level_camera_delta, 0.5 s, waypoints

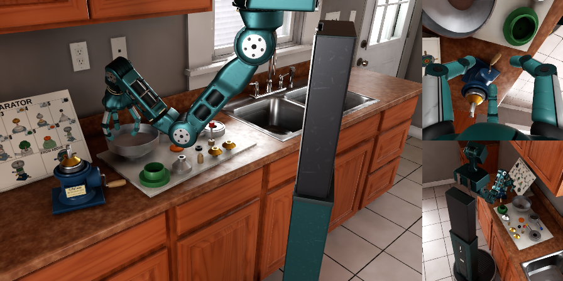R -303 548 1106, -1 100 -1, 47 0 -88, 68, tips 0 -43 152, 37 21 153, -37 21 153. Base. Camera 752, 0 46 89, 100 -1 0

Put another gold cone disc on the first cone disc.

R664561592500534499499t500500500i499500500m500500500 B500500500
